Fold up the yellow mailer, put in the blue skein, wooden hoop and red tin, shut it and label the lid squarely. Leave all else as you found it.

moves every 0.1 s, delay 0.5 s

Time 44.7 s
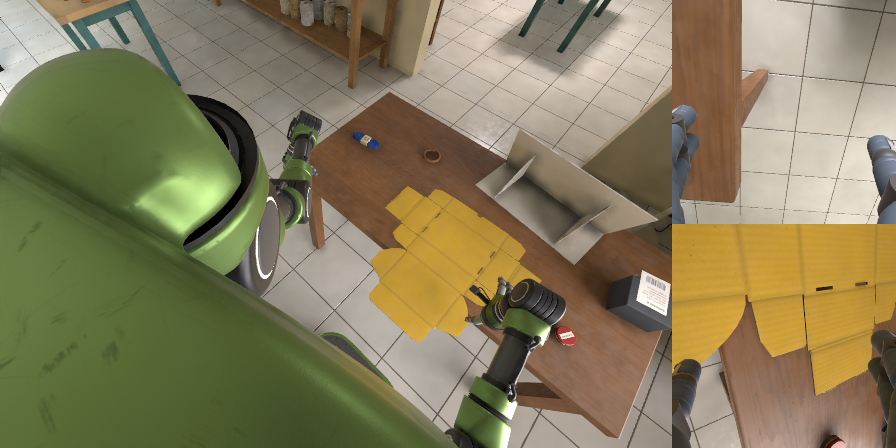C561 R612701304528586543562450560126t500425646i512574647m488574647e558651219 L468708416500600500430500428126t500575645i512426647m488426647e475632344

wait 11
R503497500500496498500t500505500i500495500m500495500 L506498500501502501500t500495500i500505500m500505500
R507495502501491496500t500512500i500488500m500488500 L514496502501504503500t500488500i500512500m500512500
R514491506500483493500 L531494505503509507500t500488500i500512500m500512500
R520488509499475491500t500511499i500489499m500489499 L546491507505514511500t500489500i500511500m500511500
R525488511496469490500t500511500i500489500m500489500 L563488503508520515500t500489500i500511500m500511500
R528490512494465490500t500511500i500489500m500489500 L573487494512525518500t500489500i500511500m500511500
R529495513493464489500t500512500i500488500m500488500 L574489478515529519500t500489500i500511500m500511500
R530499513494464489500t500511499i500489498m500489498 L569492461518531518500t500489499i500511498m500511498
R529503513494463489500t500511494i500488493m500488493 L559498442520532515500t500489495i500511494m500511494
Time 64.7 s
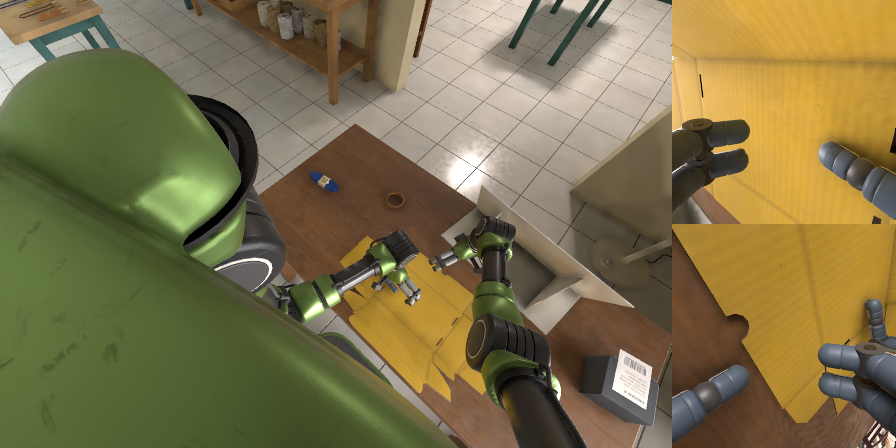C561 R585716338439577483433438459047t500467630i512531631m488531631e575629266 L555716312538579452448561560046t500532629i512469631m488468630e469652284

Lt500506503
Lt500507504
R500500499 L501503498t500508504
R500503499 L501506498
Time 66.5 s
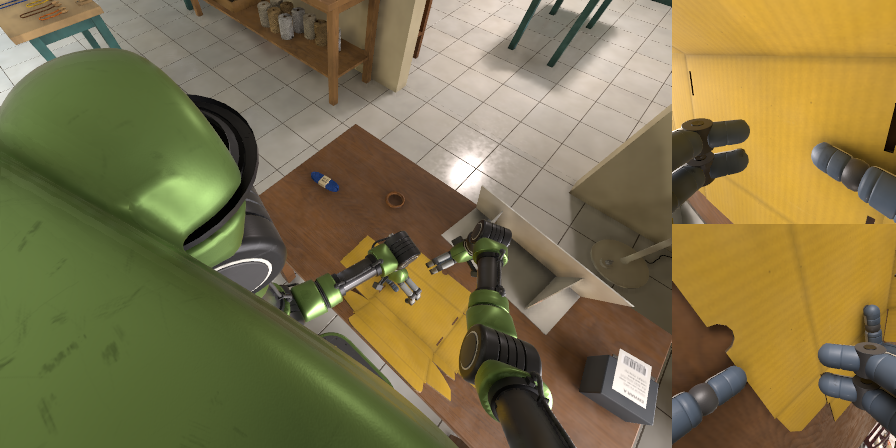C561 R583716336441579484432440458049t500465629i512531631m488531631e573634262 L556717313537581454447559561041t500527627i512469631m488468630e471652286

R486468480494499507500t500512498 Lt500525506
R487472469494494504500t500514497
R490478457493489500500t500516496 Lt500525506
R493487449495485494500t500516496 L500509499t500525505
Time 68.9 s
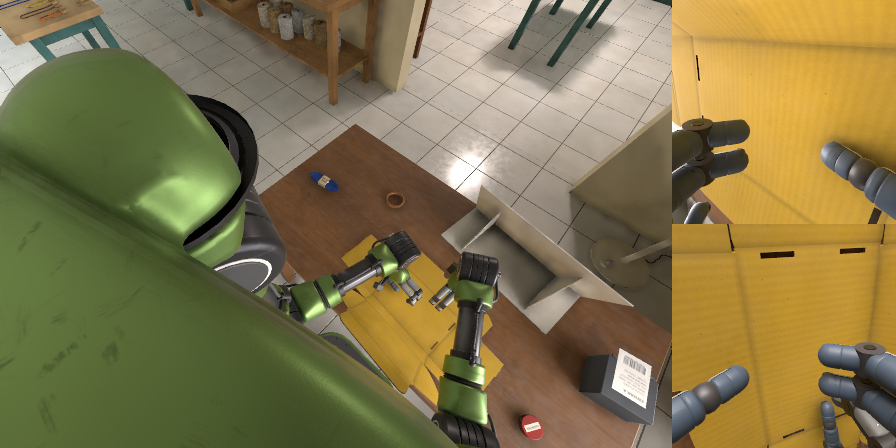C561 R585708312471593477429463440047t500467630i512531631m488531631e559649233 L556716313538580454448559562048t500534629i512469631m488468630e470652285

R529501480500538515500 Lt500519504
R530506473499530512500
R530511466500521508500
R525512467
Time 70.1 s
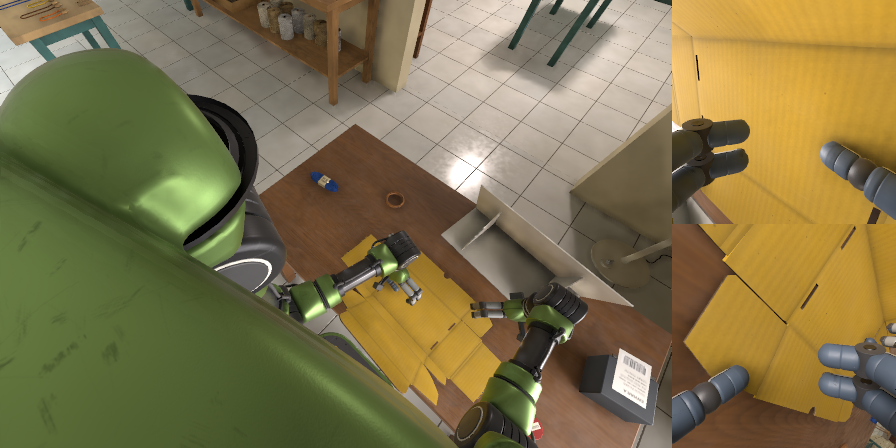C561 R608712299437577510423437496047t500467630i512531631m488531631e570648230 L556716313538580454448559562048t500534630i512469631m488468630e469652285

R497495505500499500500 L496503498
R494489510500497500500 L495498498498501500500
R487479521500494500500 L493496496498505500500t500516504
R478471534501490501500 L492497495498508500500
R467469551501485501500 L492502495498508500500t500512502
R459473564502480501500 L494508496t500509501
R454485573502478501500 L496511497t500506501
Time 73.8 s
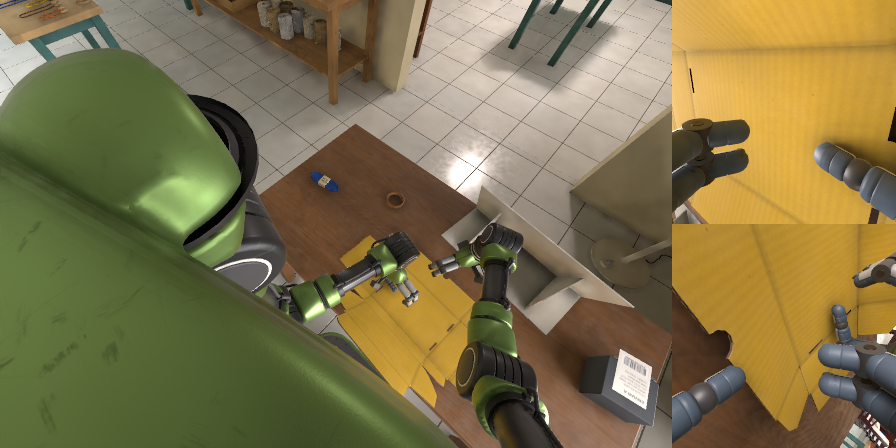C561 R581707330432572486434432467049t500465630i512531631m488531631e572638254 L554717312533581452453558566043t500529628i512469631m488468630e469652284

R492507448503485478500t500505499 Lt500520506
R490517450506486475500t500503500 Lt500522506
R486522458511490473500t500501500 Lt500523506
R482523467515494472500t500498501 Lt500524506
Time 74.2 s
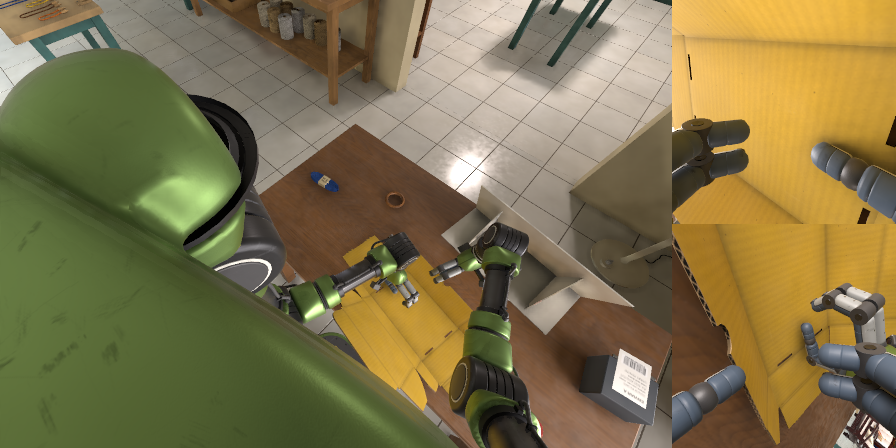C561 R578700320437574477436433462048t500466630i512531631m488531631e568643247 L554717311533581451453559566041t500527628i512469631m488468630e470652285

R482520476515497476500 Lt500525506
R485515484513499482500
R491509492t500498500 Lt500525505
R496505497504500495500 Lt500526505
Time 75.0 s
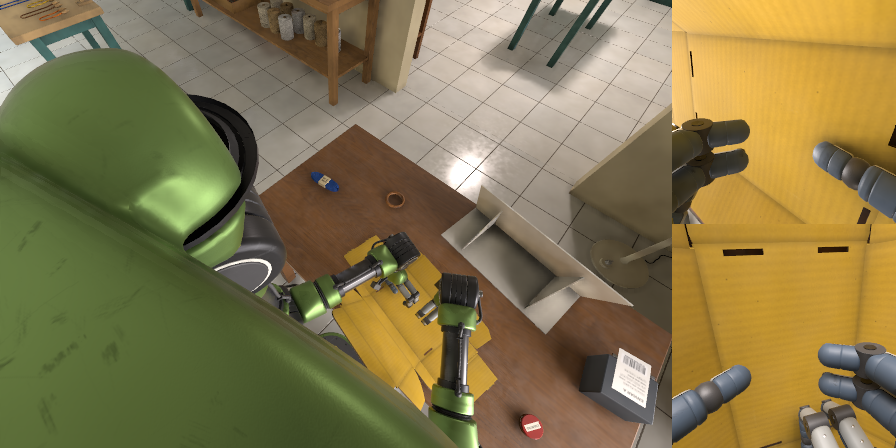C561 R572709300480597485422475443045t500468630i512531631m488531631e553652215 L555717312533581451453559566043t500529629i512469631m488468630e470652286

R541496532491504514500 L499506501t500527504
R544503530492508516500 L499506501
R541505516494518516500 Lt500526504
R535503502498527516500 L498506501
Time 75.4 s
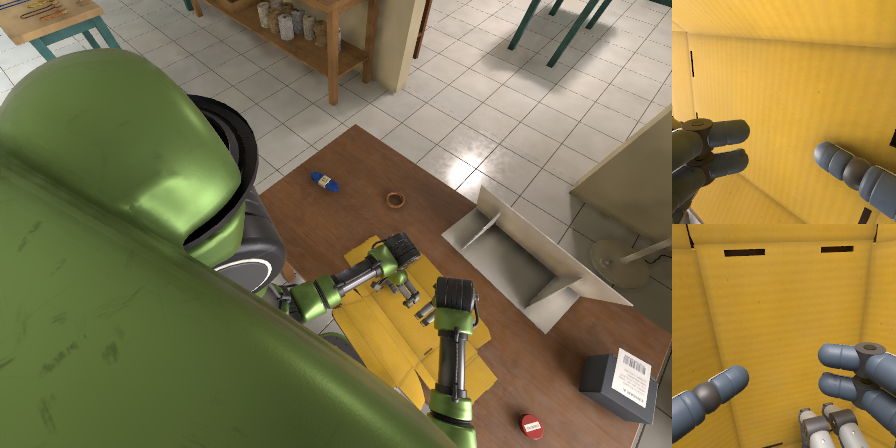C561 R574709301480597486422476442047t500467630i512531631m488531631e553652215 L555717312533581451453559566044t500530629i512469631m488468630e470652286

R530500490500534515500
R527499484501538515500
R527499482501539515500
R527501479501538515500
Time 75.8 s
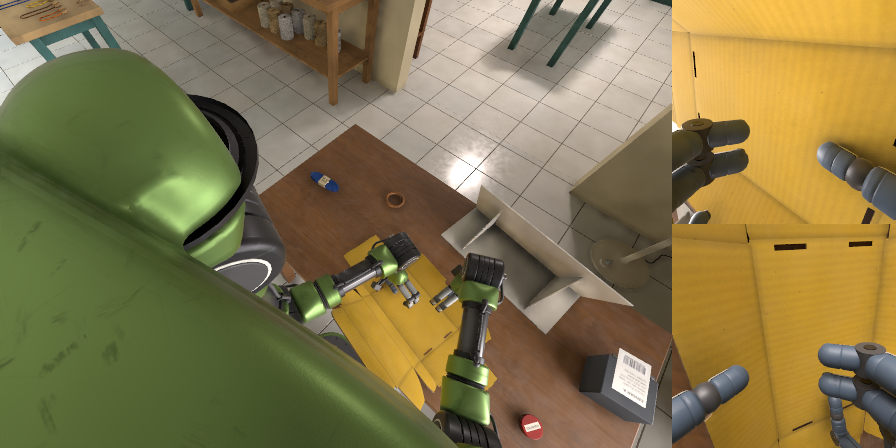C561 R585708309464591480423459451047t500467630i512531631m488531631e560649232 L555716311533581451453559565046t500532629i512469631m488468630e470652285

R527506472501530512500
R526512464500521508500
R522513465
R516511472
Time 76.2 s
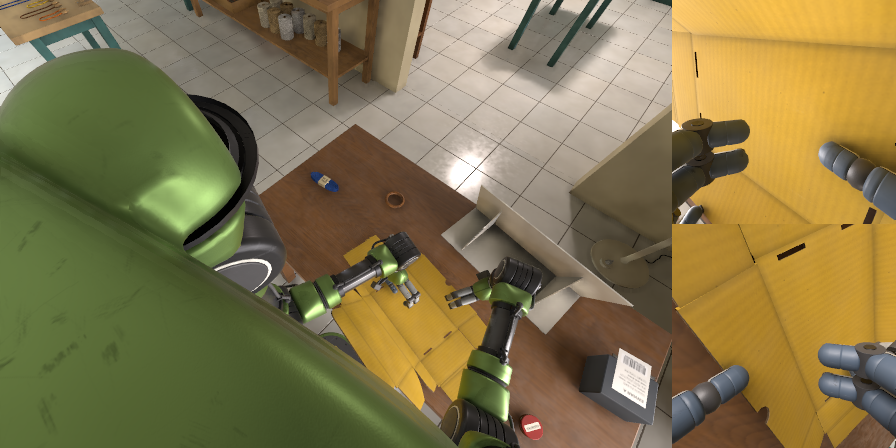C561 R594708306445584497418446481047t500467630i512531631m488531631e564649231 L555716311533580451453559566047t500533629i512469631m488468630e469652286

R510508483
hold
hold
Lt500523504
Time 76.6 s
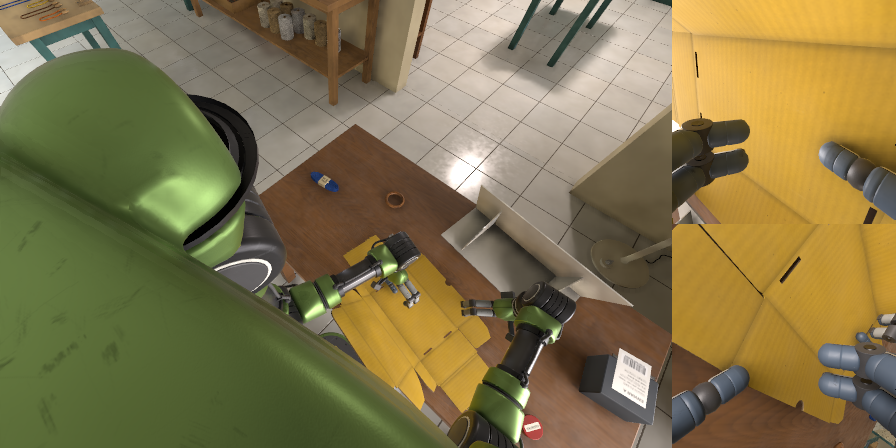C561 R602710297438577514422437502046t500468629i512531631m488531631e565650226 L555716311533580451453559565047t500533629i512469631m488468630e469652286

hold
R499500500
hold
hold
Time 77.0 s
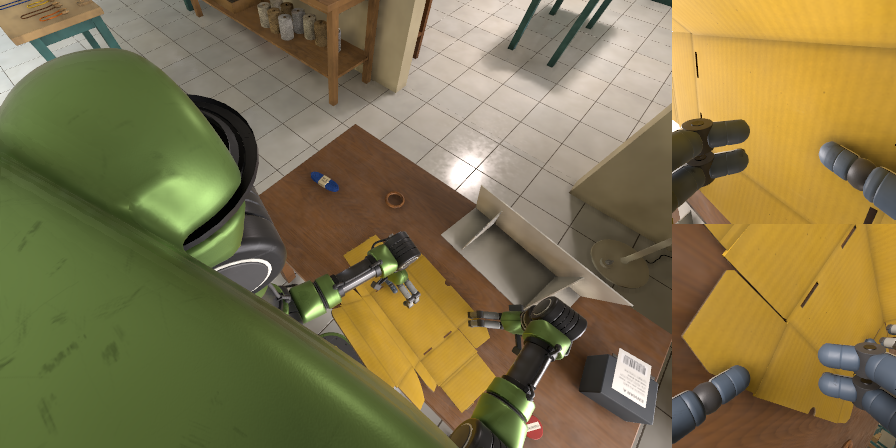C561 R604712293438577515423437503046t500468629i512531631m488531631e565650224 L555716311533580451453559566047t500533629i512469631m488468630e469652286

R497495505500499500500 L498502501
R495490511501497500500 L497498500498501499500
R489479523501494500500 L494496498498506499500
R483471535501490501500 L491497494498510499500t500519502
R474469552501485501500 L490502493499510500500t500516502
R466473566502481501500 L492508494t500512501
R461485575502479501500 L494512495t500509501
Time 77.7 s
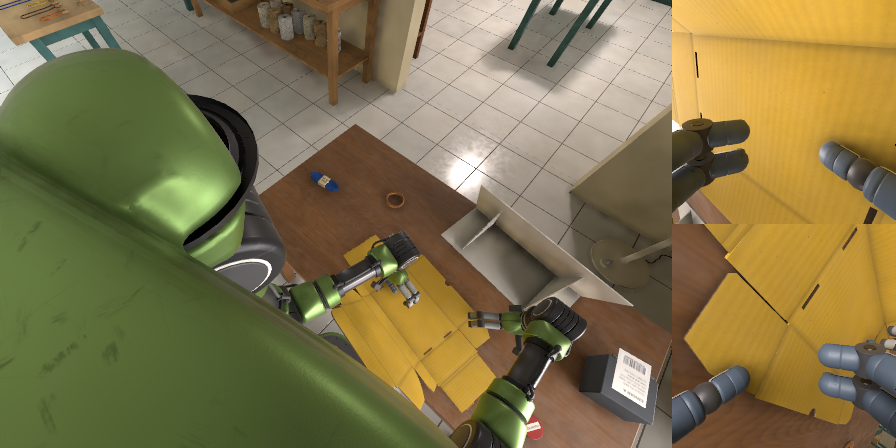C561 R604712293438577514423437503046t500468629i512531631m488531631e565650224 L555716311533580451453559566048t500534630i512469631m488468630e469652286

R461499575503479501500 L495514496t500507501
R468517561502483501500 L495513496t500506501
R477530542502488501500 Lt500506502
R487534523 Lt500506502
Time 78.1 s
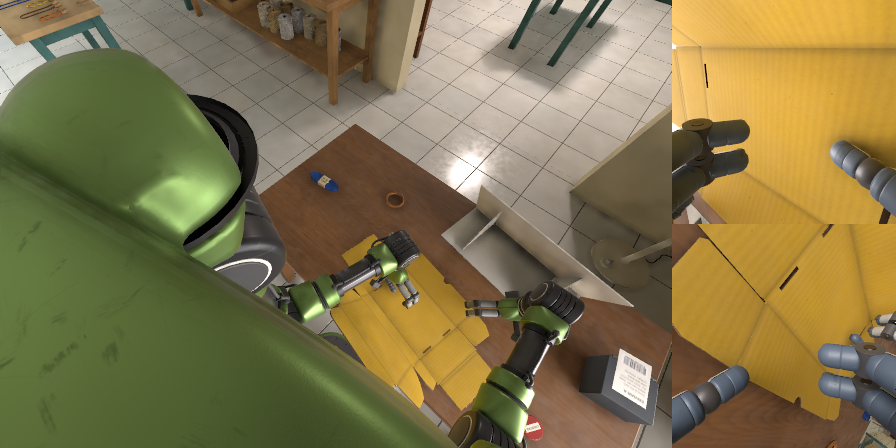C561 R599704303436577508423437494047t500467630i512531631m488531631e568648232 L553714310530580448460560569056t500542632i512469631m488468630e468652285

R494530510501497500500 Lt500507503
R498519503 Lt500507503
L498507494497500500500t500507504
Lt500506504
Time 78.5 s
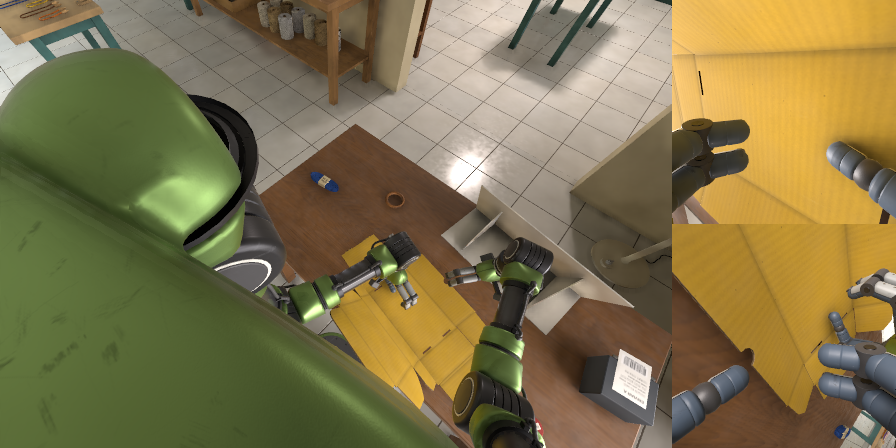C561 R588704324435576496427436477047t500467630i512531631m488531631e571642248 L553715310529581449461559571051t500537630i512469631m488468630e469652284

L498507495
hold
Lt500507504
R499500498
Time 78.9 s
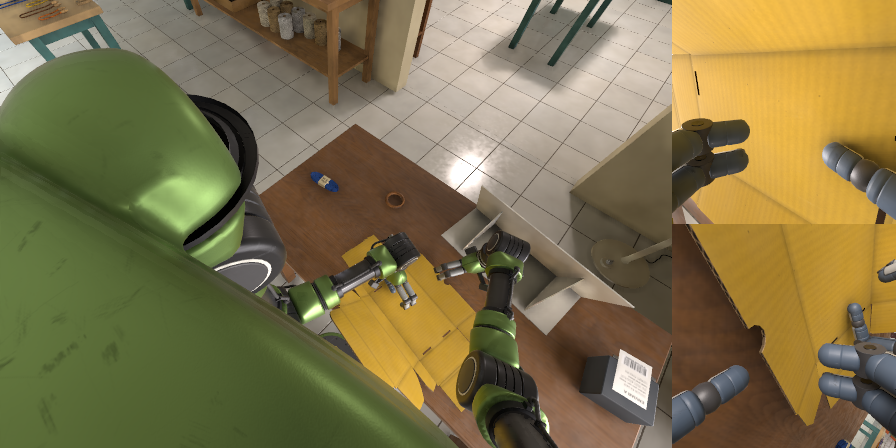C561 R586713328435575493428436473047t500467630i512531631m488531631e572640252 L552716310528581449461559571049t500535629i512469631m488468630e468652284

R492501496500499500500 L499509495
R484501494 L499512495
R482498493500499501500
R484493492499499503500 L499511494t500508505
R488484492498499505500
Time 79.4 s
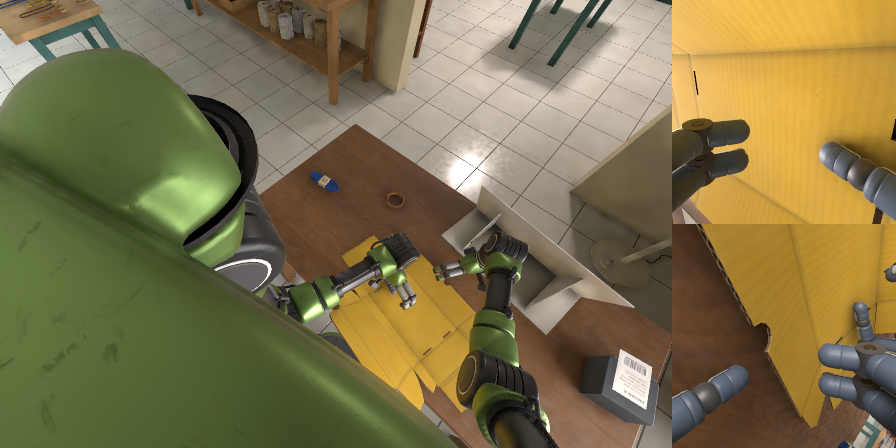C561 R586713328435576494428436473047t500467630i512531631m488531631e572640251 L552716310528581448461559571047t500533629i512469631m488468630e469652284

R490476491498499507500 Lt500510505
R489471486498498506500 Lt500512506
R487470479497496503500t500501500
R488473470496492500500 Lt500513506
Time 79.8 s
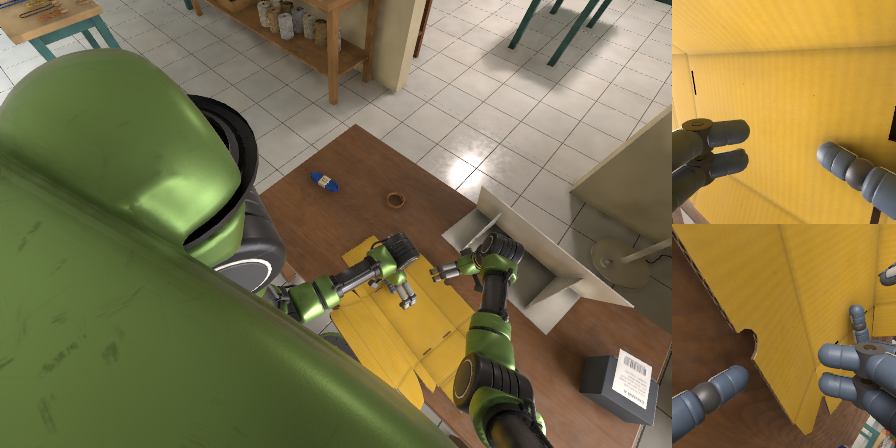C561 R582713327435576493428436473047t500467630i512531631m488531631e570641249 L553717310528581449461558571045t500531628i512469631m488468630e469652284

R491478461495488497500 Lt500515506
R492487455497485491500t500503499
R491495451499484484500 Lt500517506
R489506451503484477500 Lt500518506
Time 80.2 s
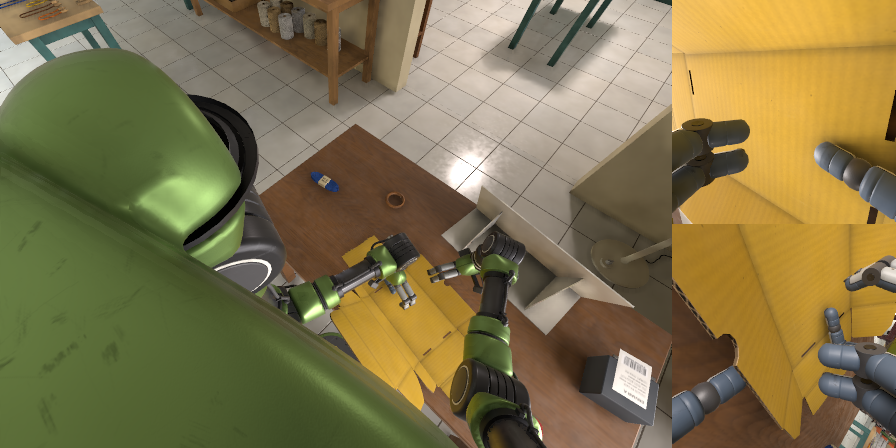C561 R578707324431572491433431473048t500466630i512531631m488531631e569643246 L552717310528581449460558571043t500529629i512469631m488468630e469652284

R487515453505486473500t500504499 Lt500519506
R482522458509490471500 Lt500520505
R478524466512495471500 Lt500521505
R479522476513497475500 Lt500522505
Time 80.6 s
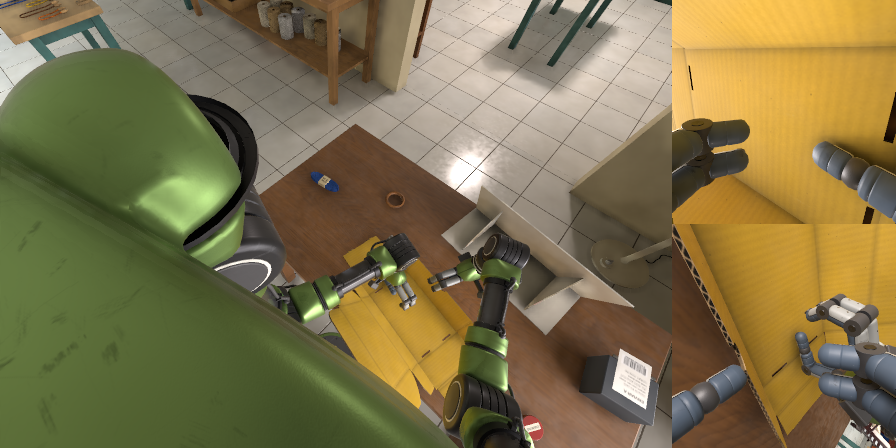C561 R576700313436574480433434468048t500466630i512531631m488531631e564647237 L552717310528581449460558571042t500528629i512469631m488468630e469652284

R483518484511499481500 Lt500523505
R490512490 Lt500524505
R495506495 Lt500524505
R502500501501500500500 Lt500525505
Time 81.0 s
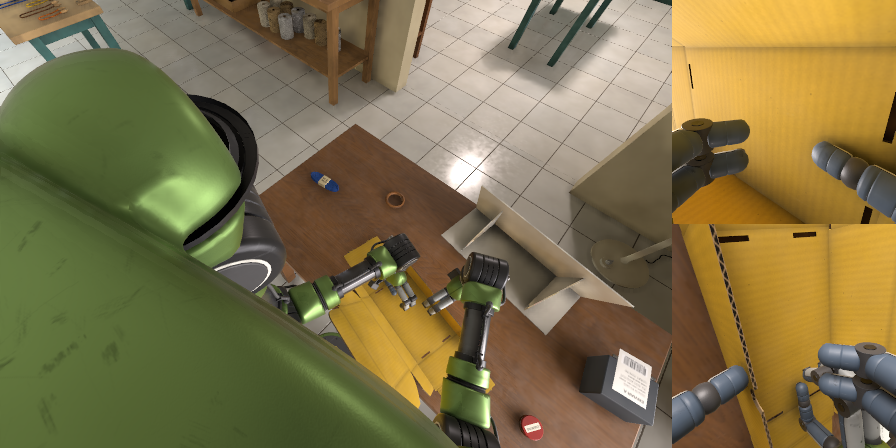C561 R572705300462590478423456454046t500468629i512531631m488531631e554652219 L553717310528581448460559571042t500528629i512469631m488468630e469652285

R509495506498500503500
R522491516496500507500 L498509498t500526504
R535490524493501511500t500501500 L498507498
R544497528493504514500 L498506498t500526504
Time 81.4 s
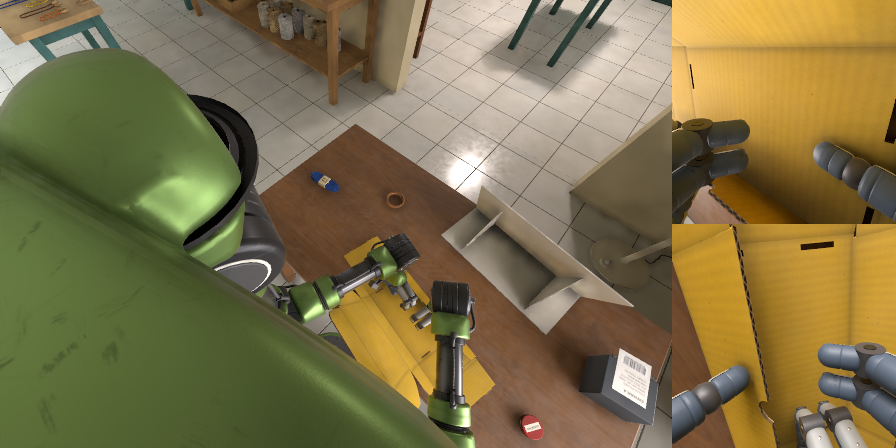C561 R568710296481597488417478449046t500468629i512531631m488531631e551652208 L553717310528581448461559571043t500529629i512469631m488468630e469652285

R547504525493509517500 Lt500526504
R542506512497518517500t500499501 L497506499
R535503498500527516500 Lt500525504
R530500487502534515500
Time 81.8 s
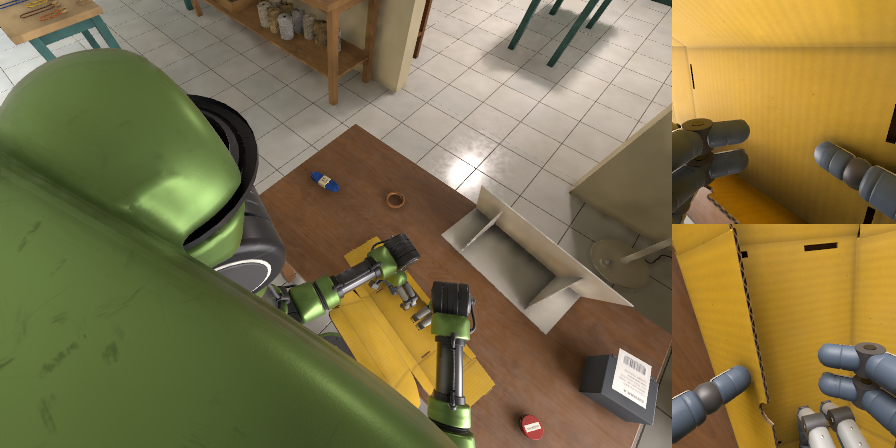C561 R571708298478597486418474450045t500469629i512531631m488531631e553652214 L553717310528581448461559571044t500530629i512469631m488468630e469652285

R526499482502538515500t500499500
R525500479502539515500
R525501476502538514500
R525506468502530511500
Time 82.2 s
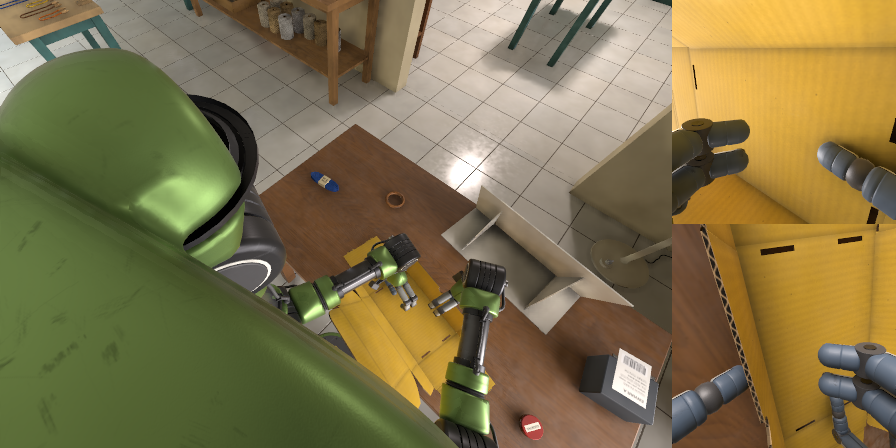C561 R584708304460590484419457461045t500469629i512531631m488531631e559650227 L553716309528581448461559570046t500532629i512469631m488468630e469652285

R524511462501521508500
R519513463
R514511470
R507507481
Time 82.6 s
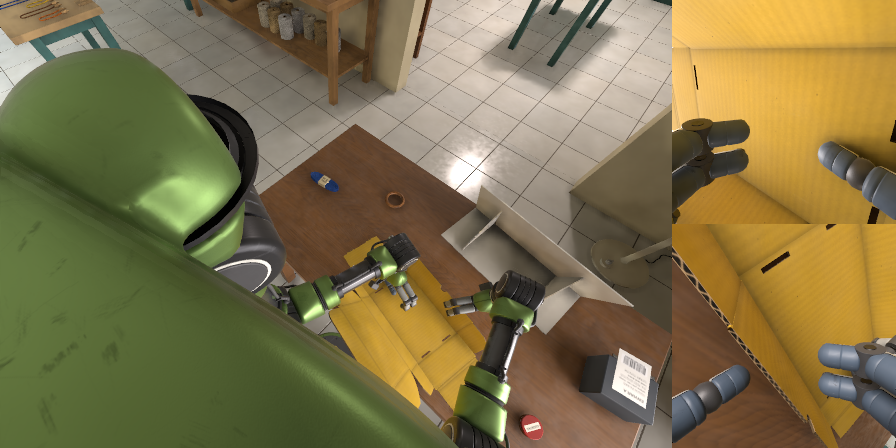C561 R591708299444582505418444492046t500468630i512531631m488531631e561651223 L553716309528580448461559570046t500532629i512469631m488468630e469652285

hold
hold
hold
hold
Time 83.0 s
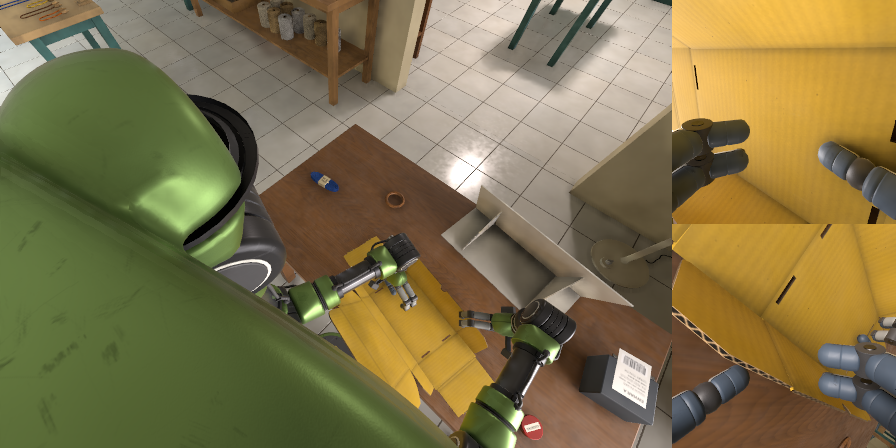C561 R599711289439577520423437510047t500467630i512531631m488531631e559652218 L553716309528580448461559570046t500532629i512469631m488468630e469652285

hold
hold
R499500501 Lt500525503
R499500502
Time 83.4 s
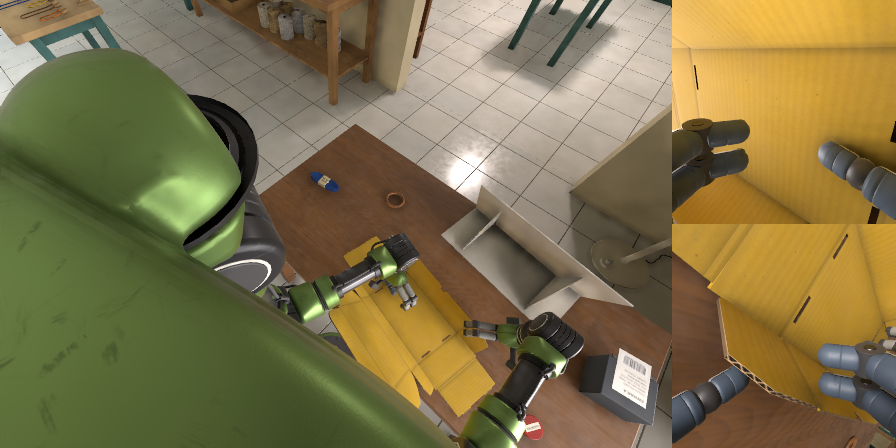C561 R600712286439577520423437510047t500467630i512531631m488531631e558652217 L553716309528580448461559570046t500532629i512469631m488468630e469652285

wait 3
Lt500524503
R500500501 L497508500 B499501499
R501500502 L498508500498499500500 B498503496
R502500504500499500500 L498507500498498500500 B498505493
R503500506500498500500 L498508501498497500500 B498507490
R504500508500496500500 L498508501498497500500 B497509487
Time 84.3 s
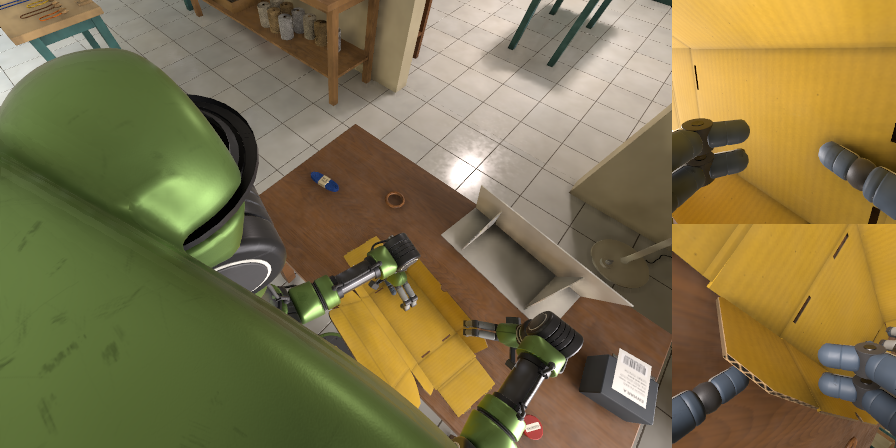C561 R600712286439577520423437510047t500467630i512531631m488531631e559652217 L553716309528580448461559570047t500533629i512469631m488468630e469652285

R505500510500496500500 L499508502498496500500t500522504 B496511484
R506500511500495500500 L500508502498495500500 B495513482
R507499512500495499500 L500508502498495500500 B495514481
R507499513500495499500 L500508502498495500500 B494515480
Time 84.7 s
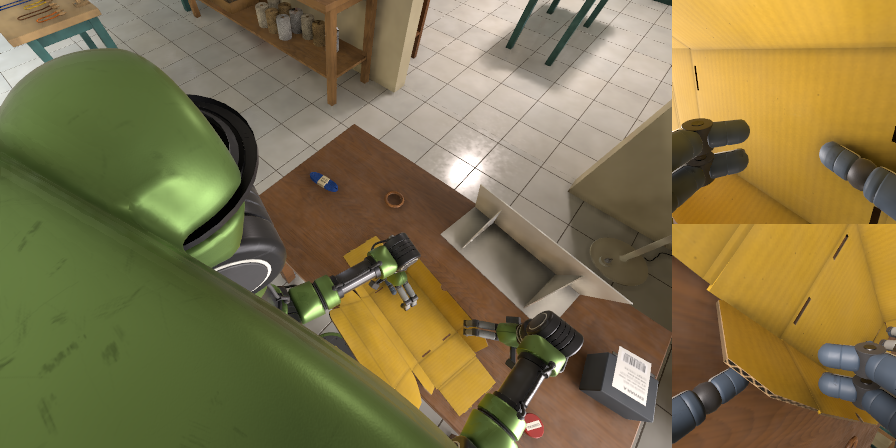C561 R600712287439577520423437510047t500467630i512531631m488531631e559652218 L553716310529581448460559570048t500534629i512469631m488468630e469652286

R507500513500495499500 L500508502498494500500t500521504 B494515479
R508500514500494500500 L500508502498494500500 B494515478
R507500514500494500500 L500508502498493500500 B495515478
R508499515500494500500 L500508502498494500500 B495515479
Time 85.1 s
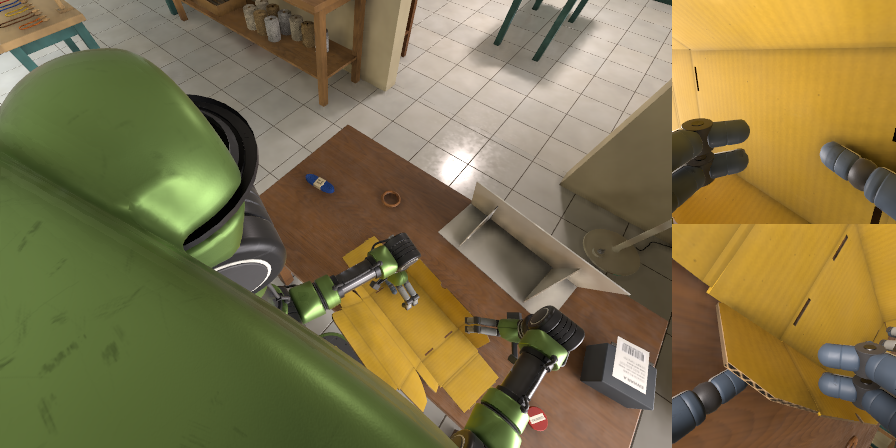C561 R602713290438577517423436506047t500467630i512531631m488531631e561651221 L554716310531581450457559568048t500534629i512469631m488468630e469652286

R507500514500494500500 L500508502498494500500 B495515480
R507499513500495500500 L500508502498494500500t500520504 B495514481
R505499512500495500500 L499508502498495500500 B495512482
R505499511500496500500 L499508502498495500500 B496511484
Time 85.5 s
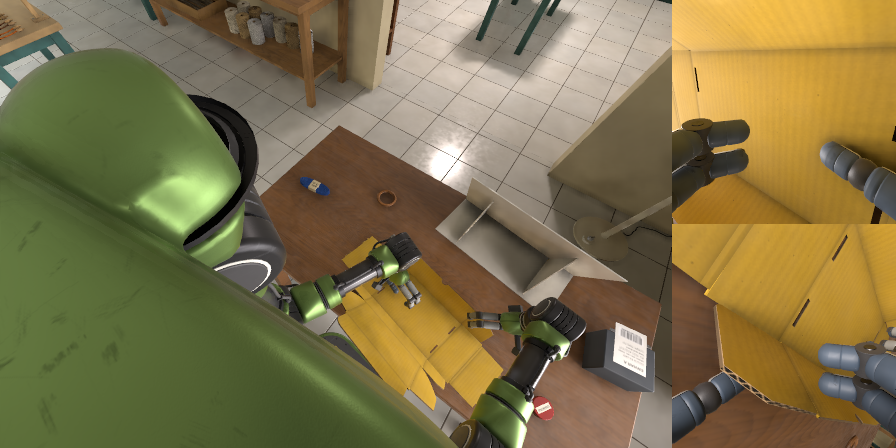C561 R605713293438577513423437502047t500467630i512531631m488531631e565650225 L556716311534581451454559566048t500534629i512469631m488468630e469652286

R504500509500496500500 L499508501498496500500 B497509487
R504500508 L498508500498496500500 B497507490
R502500506500498500500 L498508500 B498505492
R501500504 B499504495
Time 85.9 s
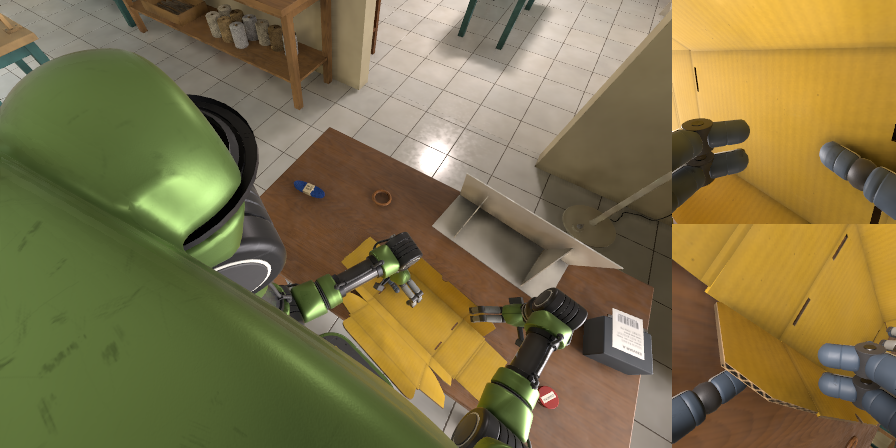C561 R607712297437577509423437497047t500467630i512531631m488531631e569648230 L557716312537581454449559563047t500533629i512469631m488468630e470652286

R501499502500499499500 L497508499t500520504
R500500502
hold
Lt500520505
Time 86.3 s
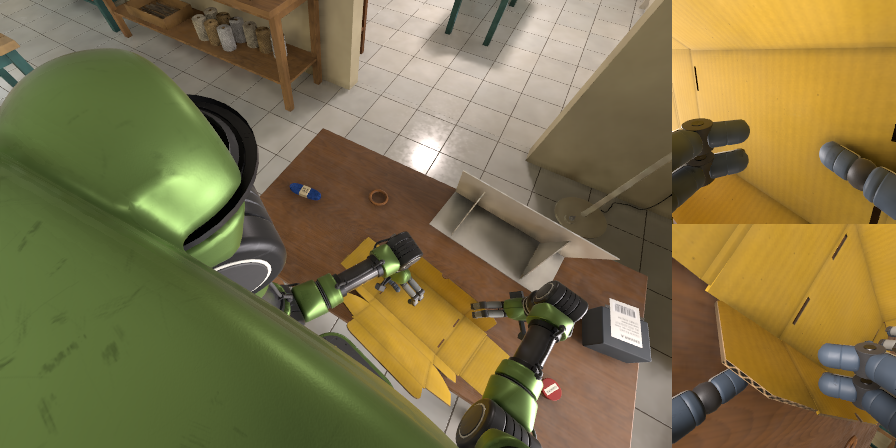C561 R608712300436577507423436494047t500467630i512531631m488531631e572647232 L558716313538581455447559561047t500533629i512469631m488468630e470652286

hold
hold
L499503500500500500500
L499506500t500520504
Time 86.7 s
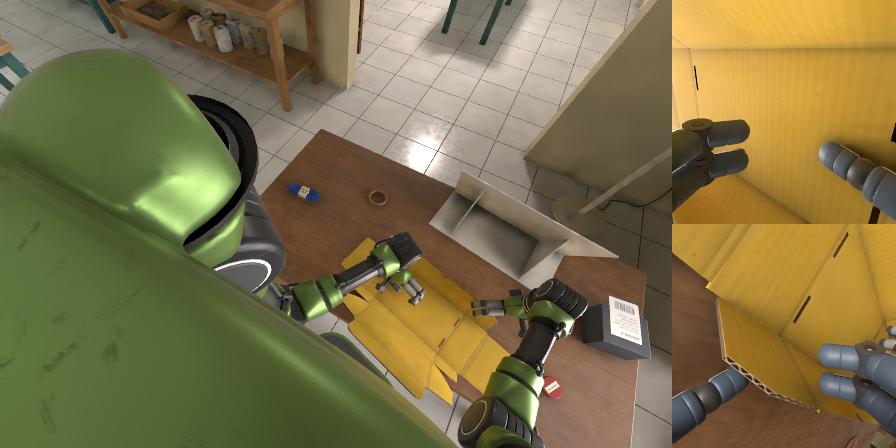C561 R609712301437577506423437493047t500467630i512531631m488531631e573647233 L558716313539581455446559560047t500533629i512469631m488468630e470652286

L499507500
hold
Lt500519503
hold
Lt500518503
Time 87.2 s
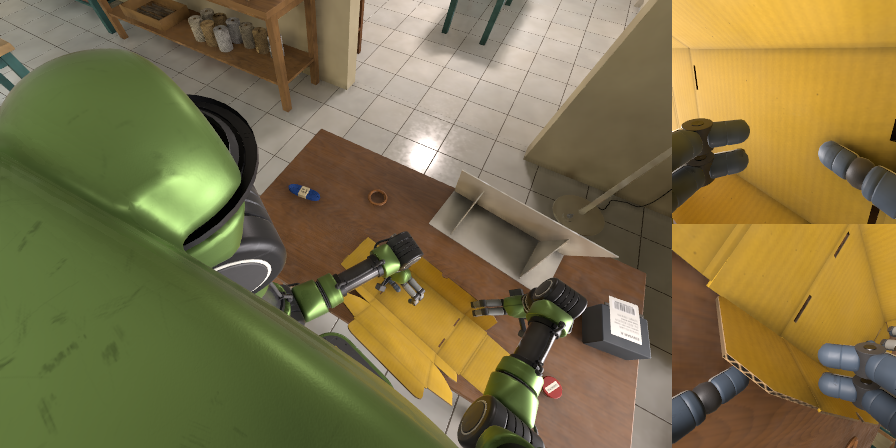C561 R609712301437577506423437493047t500467630i512531631m488531631e572647233 L558716313538581456446558560048t500533631i512469631m488468630e470652286

hold
R500500499 Lt500518503
R499501494500501500500
R497502487500503500500
R491501478500507500500 L499507500
R483497472500513500500 Lt500518502
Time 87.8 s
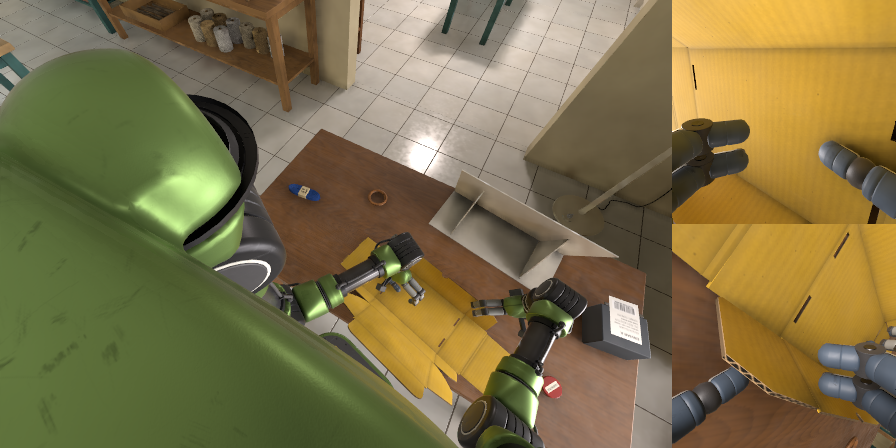C561 R609712301437577506423437493047t500467630i512531631m488531631e573647233 L558716313538581456446558561047t500533630i512469631m488468630e471652286

R470491474499521500500
R458484482498529501500
R451483498498533503500 Lt500518503
R449484513498535506500
R457490527498534511500
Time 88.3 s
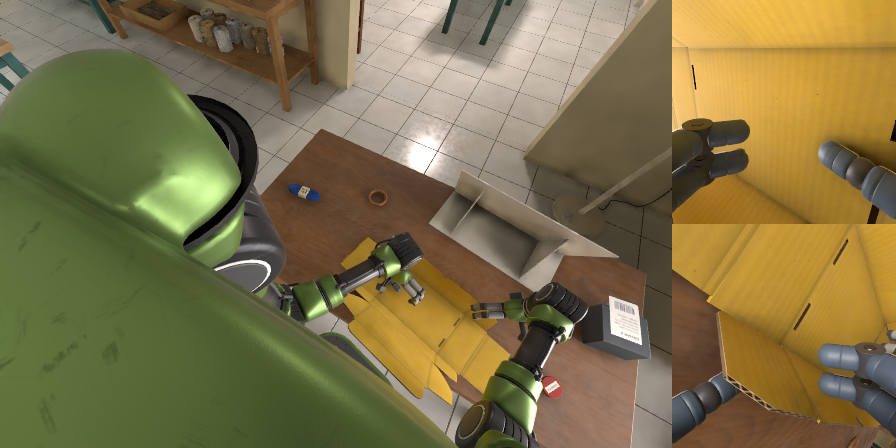C561 R607713297437577509422437496047t500467630i512531631m488531631e569649228 L558716313538581456445558561047t500533630i512469631m488468630e471652286

R468495535498532517500
R482500540497529524500 Lt500517504
R493503541496526529500t500502500
R501505537496520527500
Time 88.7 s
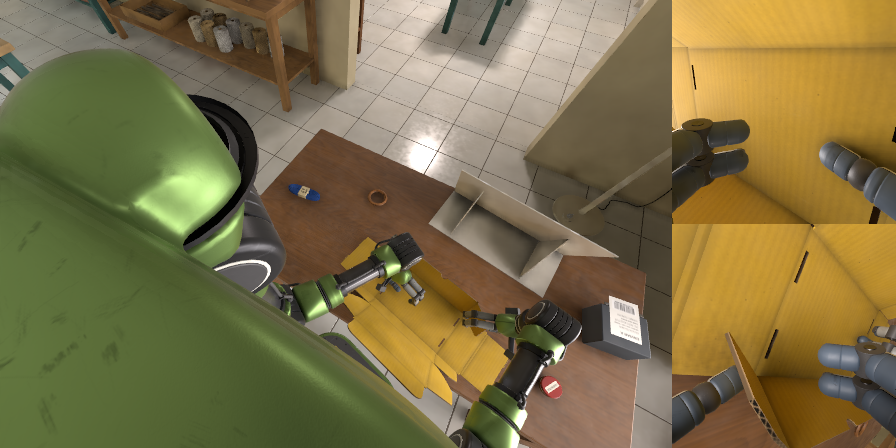C561 R596709292441577526425437519047t500467630i512531631m488531631e557652217 L558716313538581456445558561047t500533629i512469631m488468630e471652286

R505506530497514522500
R505504519498508514500
R502502509499503507500t500500499
R499499499500500499500
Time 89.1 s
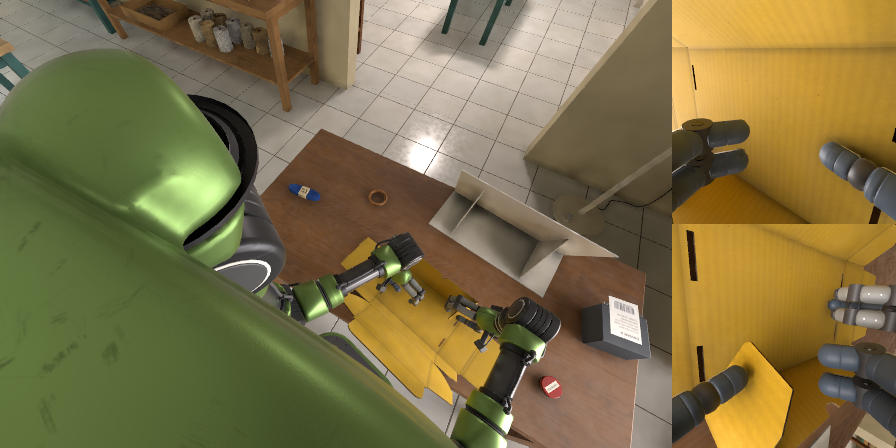C561 R586707303440567544448426543047t500467630i512531631m488531631e559652220 L558716313538581456446558561047t500533629i512469631m488468630e471652286

R496497490501497492500
R495494479502491483500
R495494470503485477500t500499500 Lt500517505
R500495465504479473500
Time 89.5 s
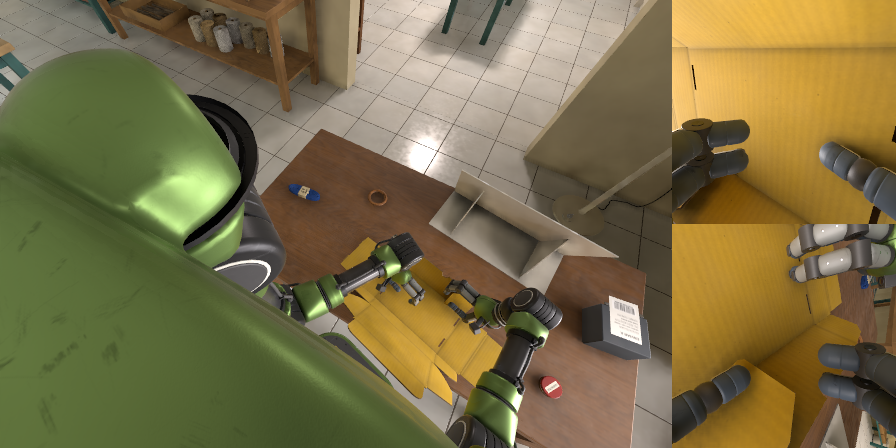C561 R587708312434554551473419552046t500468630i512531631m488531631e565650227 L558716313538581456445558561047t500533629i512469631m488468630e471652286

R506496462504475474500
R520494461503473479500t500499501 Lt500517504
R531489460501475486500
R533482460499488495500
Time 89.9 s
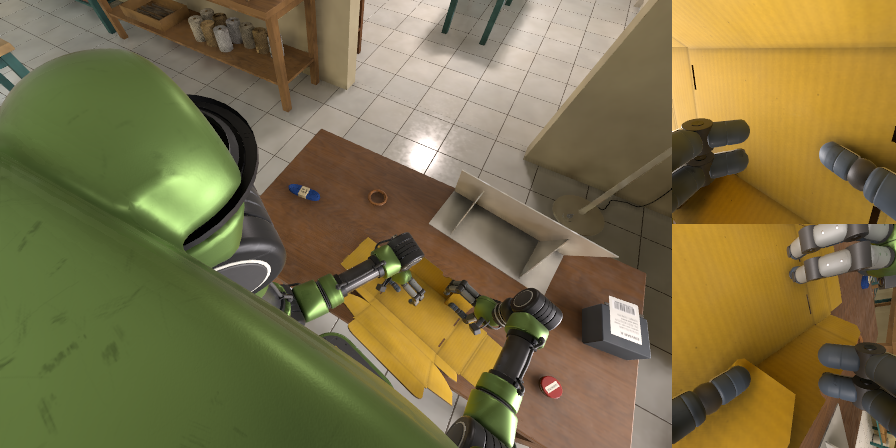C561 R586707308437560549464421549046t500468629i512531631m488531631e561651222 L558716313538581456445558561047t500533629i512469631m488468630e471652286

R527478459498503503500
R517482459497518510500
R508491460497527515500t500501500
R502499461496533518500
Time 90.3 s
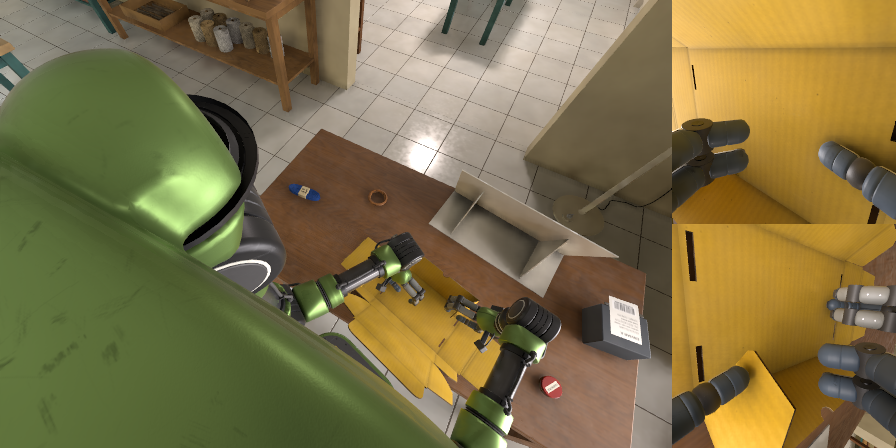C561 R589706296443574536434432533047t500467629i512531631m488531631e556652215 L558716313538581456446558561047t500533630i512469631m488468630e471652286

R499504462496535519500 Lt500516504
R498505462496536519500
R496507462496535518500
R490514461494532518500
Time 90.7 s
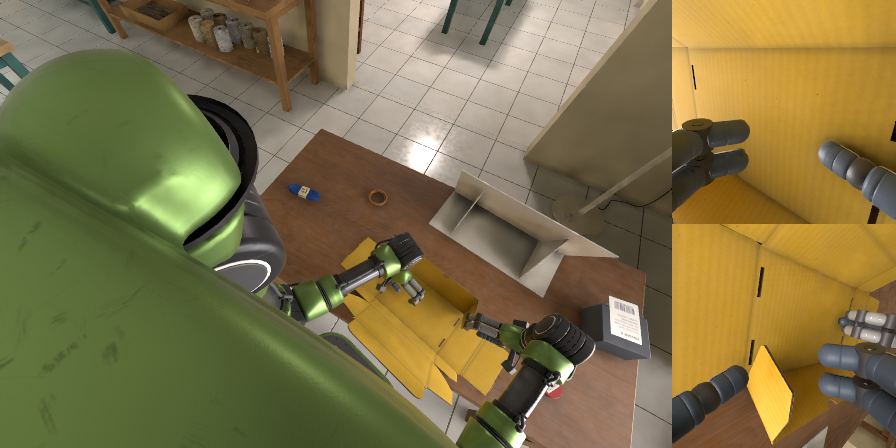C561 R597701285442574535434433533047t500467630i512531631m488531631e555652213 L558716313538581456445558561047t500533630i512469631m488468630e471652286

R483522461492527517500
R473532465491518515500
R465538473491510512500
R461532492493504508500
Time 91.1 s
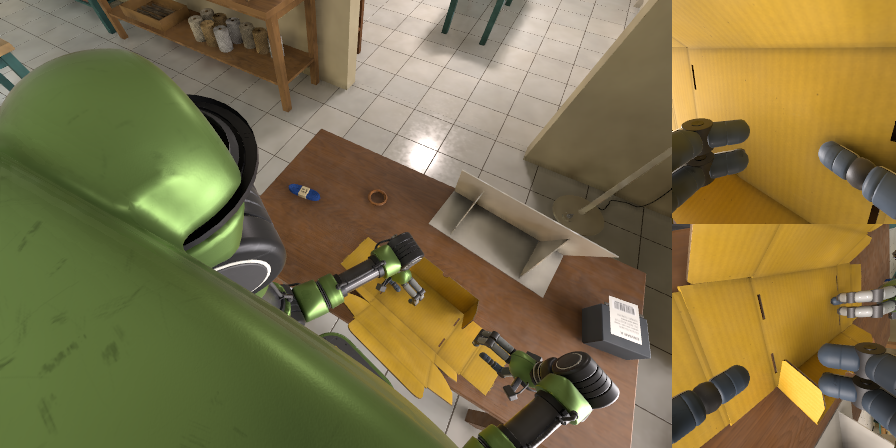C561 R598701272446563555468424556046t500468630i512531631m488531631e547652208 L558716313538581456446558561047t500533630i512469631m488468630e471652286

R463522510
R470511520497500502500 Lt500516503
R478505521
R487502515
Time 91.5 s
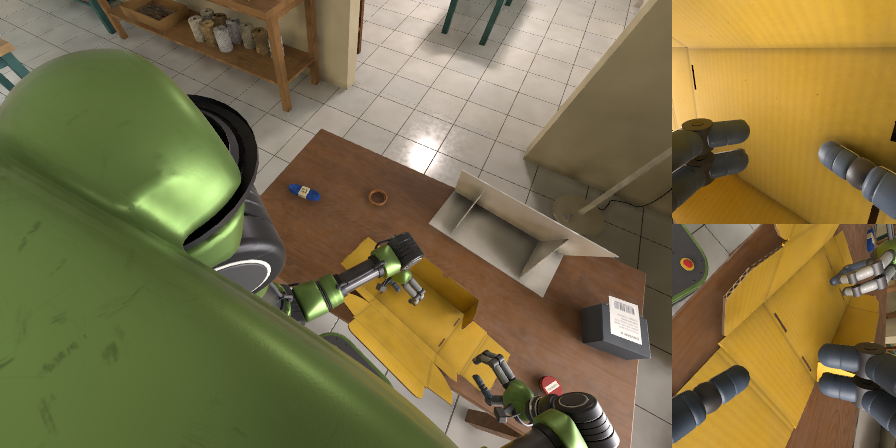C561 R593707261452559565498425566046t500468630i512531631m488531631e539651205 L558716313538581456446558561047t500533630i512469631m488468630e471652286

hold
hold
hold
hold
